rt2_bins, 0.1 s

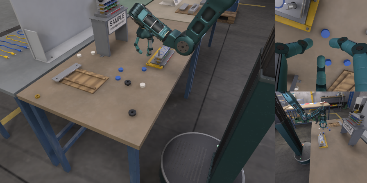R 458 -112 915, 0 -1 -100, 17 99 -1, 37, tips 0 -27 152, 23 13 152, -23 13 153. Base. Camera 62 763 1442, 35 -68 -65, -89 -45 -2

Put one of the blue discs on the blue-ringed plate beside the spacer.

0 129 130 117 128 128 128 191 128 128 128 128 128 128 128 128 128 128 128 128
